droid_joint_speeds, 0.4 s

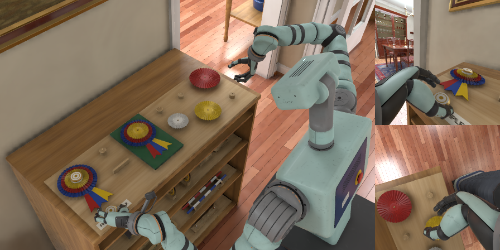R joints 96 87 -53 124 -114 103 11, 507 -225 160, 80 29 -53, -50 -19 -85, 38, tips 13 14 104, 18 65 105, 4 65 105. L joints 20 20 36 129 50 -88 83, 523 424 35, 72 -37 -59, -54 -83 -15, 53, tips 13 -7 104, 18 -72 105, 3 -74 105. Torso joints 144. Base. Camera -32 780 1073, 41 -55 -73, -80 -60 1

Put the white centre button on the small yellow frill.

[0.00, 0.00, 0.00, 0.00, 0.00, 0.00, 0.00, 0.52, 0.000, 0.000, 0.000, 0.000, 0.000, 0.000, 0.000, 0.000, 0.000, -0.03, -0.05, -0.03, -0.05, -0.08, 0.12, -0.08, 0.30, 0.000, 0.000, 0.000, 0.000, 0.000, 0.000, 0.000, 0.000, 0.000, 0.000, 0.000, 0.000, 0.000]
